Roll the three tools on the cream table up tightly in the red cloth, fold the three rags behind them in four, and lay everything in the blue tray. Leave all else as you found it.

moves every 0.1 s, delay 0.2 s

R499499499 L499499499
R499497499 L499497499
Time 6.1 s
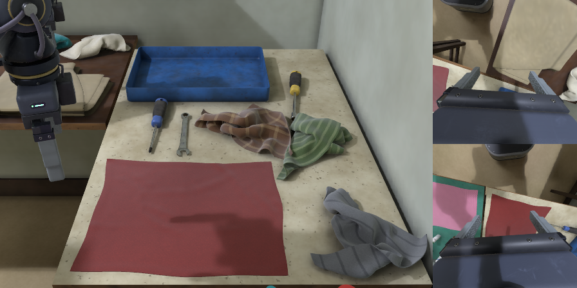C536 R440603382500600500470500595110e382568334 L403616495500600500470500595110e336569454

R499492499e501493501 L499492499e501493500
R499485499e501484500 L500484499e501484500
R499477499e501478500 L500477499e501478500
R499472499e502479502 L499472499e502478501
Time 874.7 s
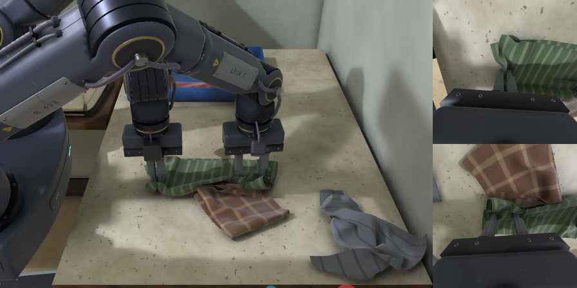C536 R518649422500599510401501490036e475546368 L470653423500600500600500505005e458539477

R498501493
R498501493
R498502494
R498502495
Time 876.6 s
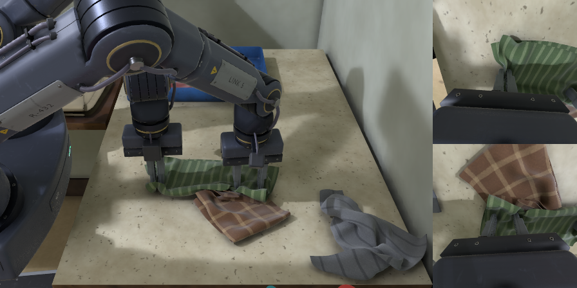C536 R517651418500599510401501490036e475546365 L470653423500600500600500505005e458539477

R499500500
hold
R499499500 L499500500
R499496499 L499499500
R499491498501500500500 L500496500500500499500
R499486498502500500500 L500492500
R499483497502500500500 L501490500500500498500
R500481497502500500500 L501489500500500498500
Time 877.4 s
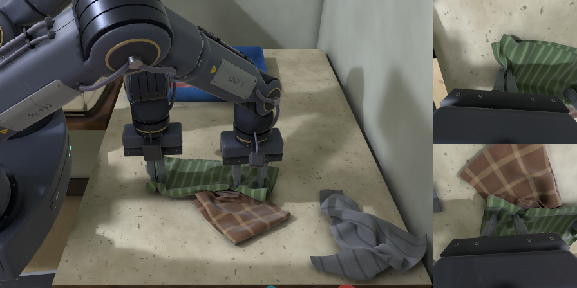C536 R517649417500599511401501490036e474544364 L470652423501600500600499505005e457538478

R500482496502500500500 L502488500500500498500
R499484493503500500500 L502488500500500498500
R499487489503500500500 L504488500500500498500
R498489485503500500500 L504489500500500498500
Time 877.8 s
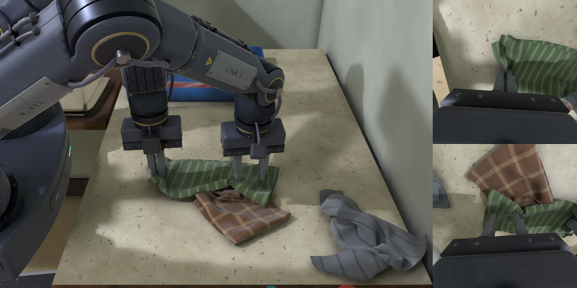C536 R517642416500599514401502490036e471540359 L471647423504600500600496505005e454535478

R498492483503499500500 L505489500500500498500
R499492481504499500500 L506489500500500498500
R498494480504499500500 L506489500500500498500
R498493480503499500500 L506489500
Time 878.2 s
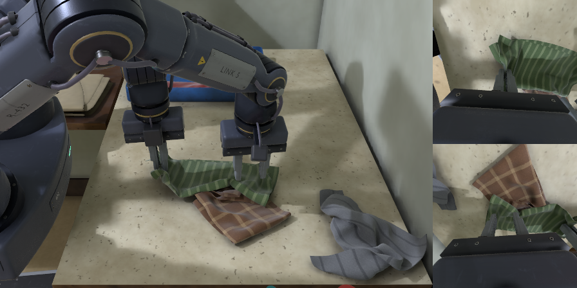C536 R517638409500598518401502489036e468538352 L473643423506600500600494505005e452533480

R498494481503499500500 L506489500500500499500
R498494481503499500500 L507490499500500499500
R497496481503499500500 L509490499500501499500
R496496481502499499500 L510490500500501500500
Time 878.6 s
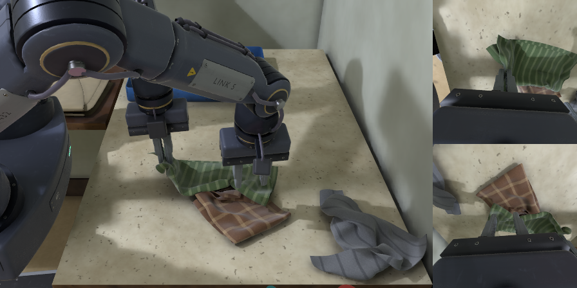C536 R516636401500597523401503488036e465537343 L476639423508600500600492505005e451531481

R496497480502499499500 L511489500500501501500
R496497481502498499500 L511489499500501501500
R496498481502498500500 L511490499500502502500
R495498481 L511490500
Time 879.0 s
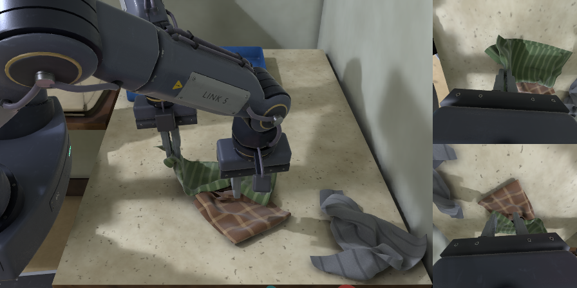C536 R515634393500596527401504486036e461535337 L481634422508600500600493504005e451531482

R495499481501499500500 L512490500500501502500
R495498483501498499500 L513491499500502503500
R494498486501498499500 L514492498500502504500
R493499489501498499500 L516493499500502505500
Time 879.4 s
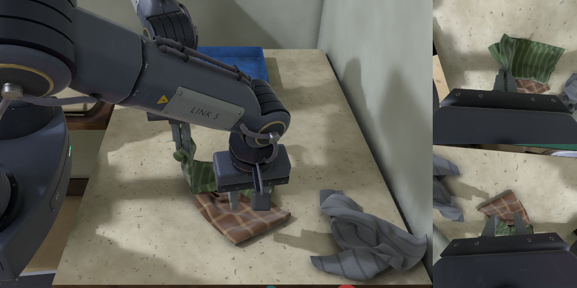C536 R513634385500596529401505484036e458535332 L486630422505600500600495502005e452533482

R493500491500498500500 L517493499500502506500
R494499492500498500500 L518494499500502507500
R494499493500498499500 L516495499500501506500
R494499494500498499500 L513495499500501505500
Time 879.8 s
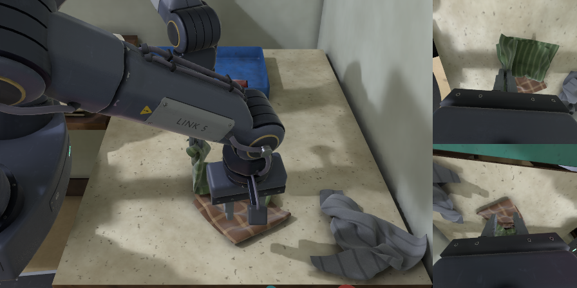C536 R511634381500596529402506481036e455534329 L493628421497600500600503499005e456538481

R495499496 L509496500500501503500
R497499498500499500500 L505498500500501502500
hold
L500499500
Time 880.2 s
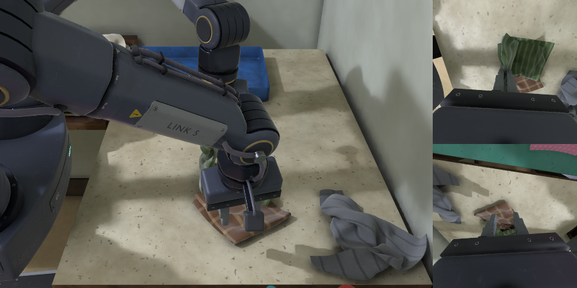C536 R509634378500596530402507479036e454533327 L498626421490600500599510498005e459541479

hold
hold
hold
hold
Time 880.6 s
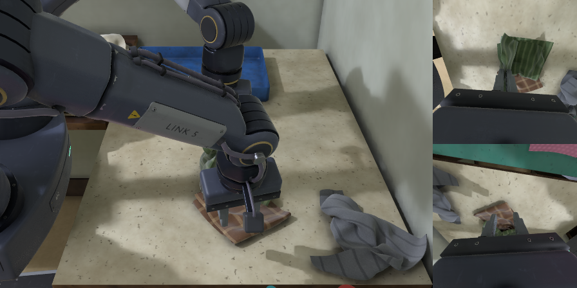C536 R509634378500596530402507479036e454533327 L499626421490599500599510497005e459541479

hold
L499499501
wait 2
L499500501
L500500501
L502500501500500501500
L505500500500501502500
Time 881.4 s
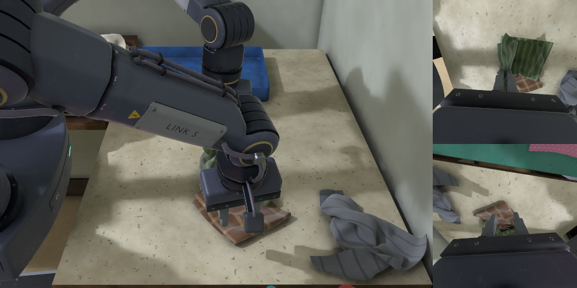C536 R509634378500596530402507479036e454533327 L499626421490599500599510497005e459541479

L507501499500501502500
L510501499500501503500
L511501499500501503500
L512502500500502503500
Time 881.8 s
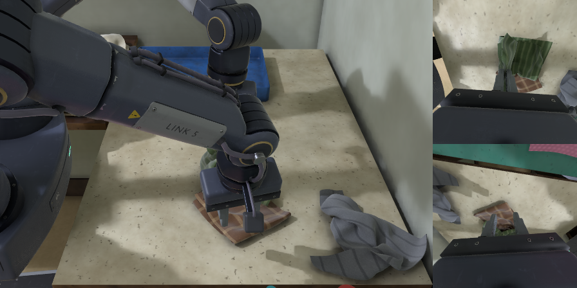C536 R509634378500596530402507479036e454533327 L501627421487599500599513496005e462544477

L511502500500502503500
L512502500499501503500
L512503499499501503500
L511504499500501502500
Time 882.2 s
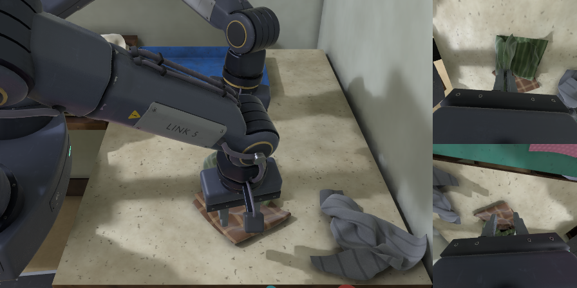C536 R509634378500596530402507479036e454533327 L507628420482598501598518494005e465549474

L510505499500501502500
L509506500500501502500
L510507500500501502500
L510508500
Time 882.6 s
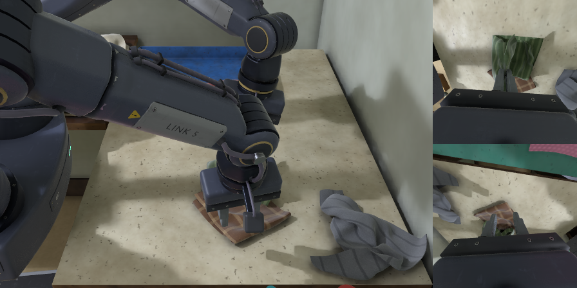C536 R509634378500596530402507479036e454533327 L512630420479598500597521493005e468554470

L510508500500501501500
L509507500499501501500
L508508499499501501500
L508509499500501501500
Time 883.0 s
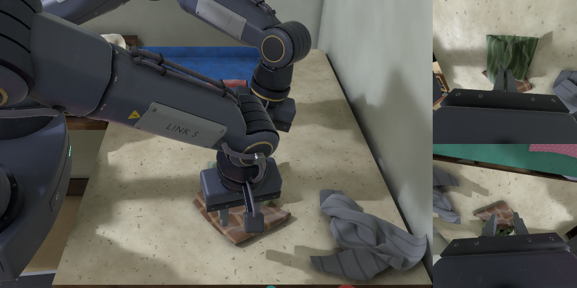C536 R509634378500596530402507479036e454533327 L516633419476597501597524491005e470560466

L507510500
L506511500500501500500
L506512501
L505511500
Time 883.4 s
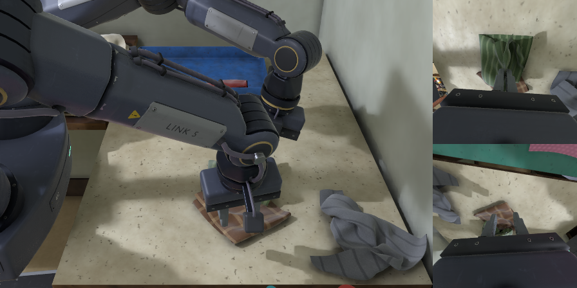C536 R509634378500596530402507479036e454533327 L520637419475597501596525490005e472565463

L505509500
L503506500
L502503501
L500501500
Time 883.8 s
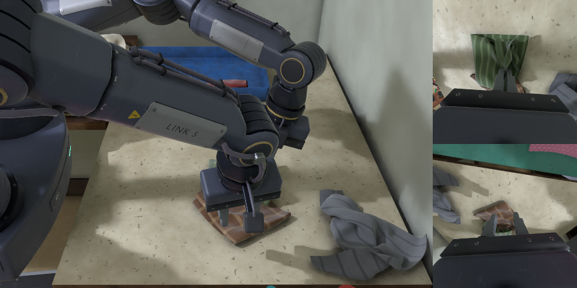C536 R509634378500596530402507479036e454533327 L522642419475597501596525490005e473569461

hold
hold
hold
L499500501
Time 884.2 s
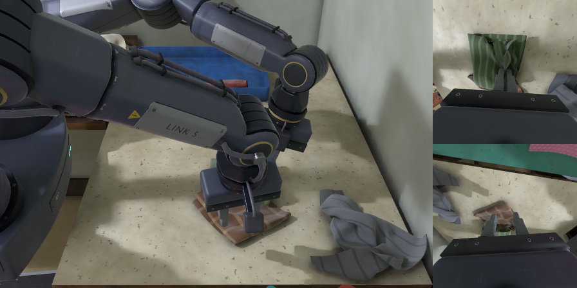C536 R509634378500596530402507479036e454533327 L523642418475597501596525490005e473569460

L499501502
L499503503499500499500
L499505503
L499506503500501498500
L499507503500501498500e501504506
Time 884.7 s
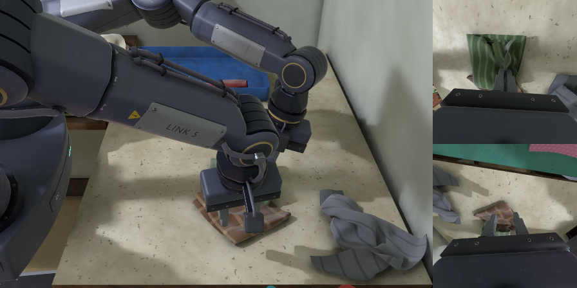C536 R509634378500596530402507479036e454533327 L523644419476597500597524490005e473569461

L499506503500500498500
L499506503499500498500
L499504502
L499502502
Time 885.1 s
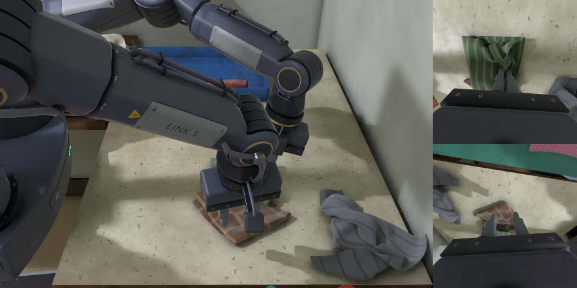C536 R509634378500596530402507479036e454533327 L523647420479598500597521489005e473570464

L499501501
hold
hold
hold
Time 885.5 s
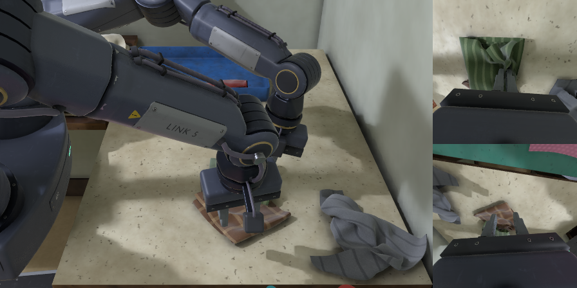C536 R509634378500596530402507479036e454533327 L523647420479598500597520489005e473570464

hold
L499499501500500499520
hold
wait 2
L500499501
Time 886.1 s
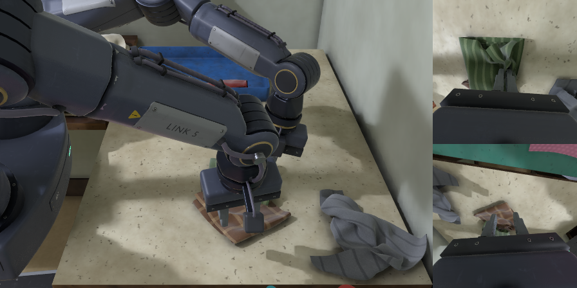C536 R509634378500596530402507479036e454533327 L523647420480598500597520489005e473569465

L502499501501500498500
L505499501501500497500
L507499502500500496500
L510499504500500495500
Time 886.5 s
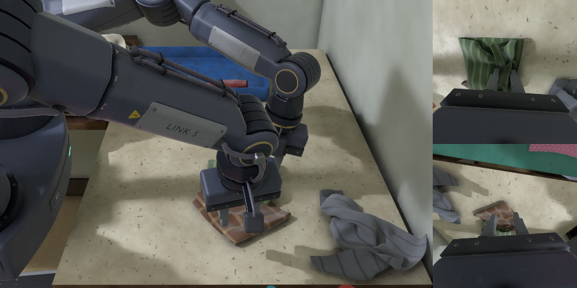C536 R509634378500596530402507479036e454533327 L524647420482598501598518489025e473569464

L511499505500500494500
L513498504500500493500
L513498504500500492500
L513496504500500492500
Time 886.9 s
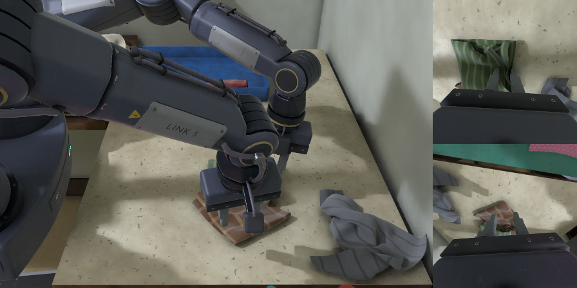C536 R509634378500596530402507479036e454533327 L528647421489599501599511489025e473568465

L510495504500500493500
L506493504499500495500
L503490504499500496500
L500488504500500497500
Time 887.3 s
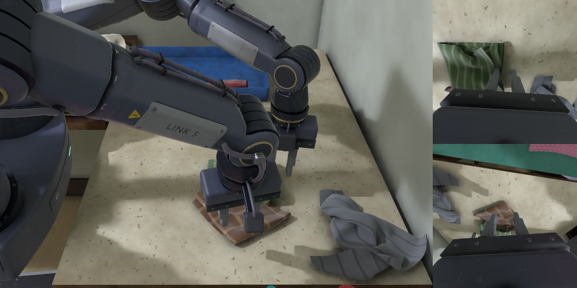C536 R509634378500596530402507479036e454533327 L534646423499600501599501489025e472566466

L498487504500500497500
L497486504
L497486504500500498500
L497487503
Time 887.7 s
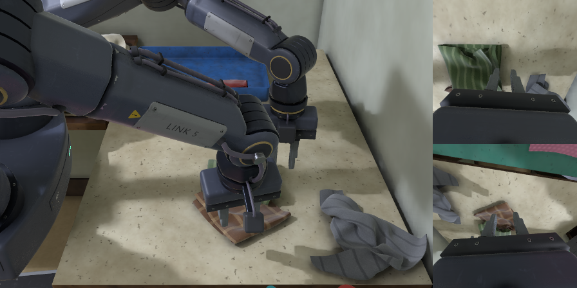C536 R509634378500595530402507479036e454533327 L534641424503600500599497489025e471561469

L498489504500500499500
L498492503500500499500
L498494502
hold
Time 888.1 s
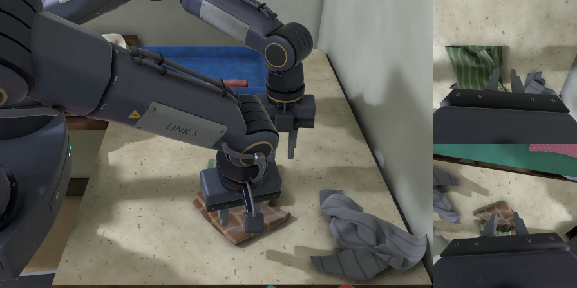C536 R509634378500596530402507479036e454533327 L533637425505600500599495489025e469558471

hold
hold
R498499501500499499508
R496500500500499497500
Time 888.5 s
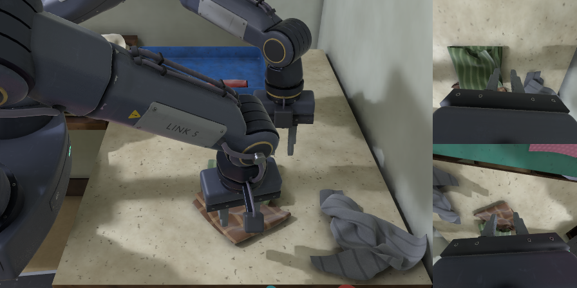C536 R509634378500596530402507479036e454533327 L533636426505600500599495489025e469557471

R493500500499498495500
R490500500499497493500
R487501501499495491500
R485501500499495490500
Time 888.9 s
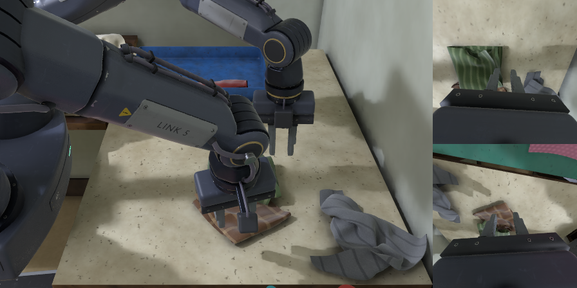C536 R507634378505596529404512476044e451531327 L533636426505600500599495489025e469557471

R485501500499495490500
R486501500500495489500
R486502500500495489500
R486503501499495489500
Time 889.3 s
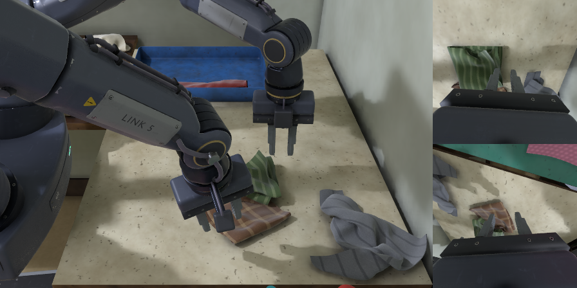C536 R501635378517594529409526469044e445526327 L533636426505600500599495489025e469557471

R486504503499495488500
R486505505500495487500
R487506507501496488500
R488506508501496489500
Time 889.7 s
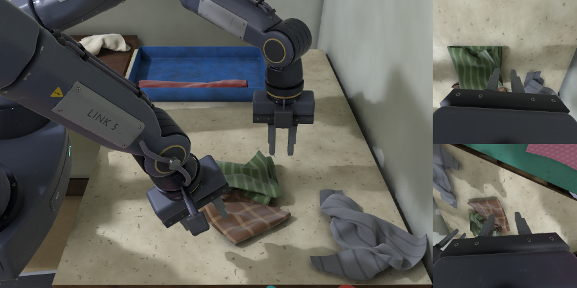C536 R496637379531590530417541462044e441522330 L533636426505600500599495489025e469557471

R487507509502496489500e508488544
R487507509502496488500e512493545
R488506507501497487500
R491505505500497488500
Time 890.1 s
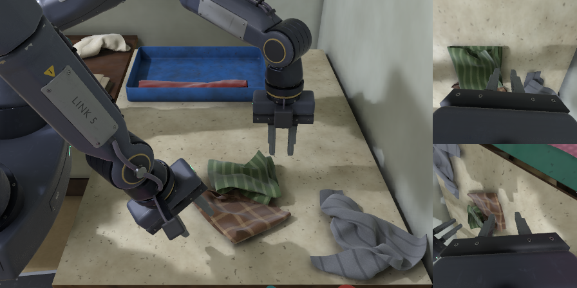C536 R491640382543583535427555459044e444518346 L533636426505600500599495489025e469557471

R493504504500498491500
R494503503500498494500
R496501501500499497500
hold
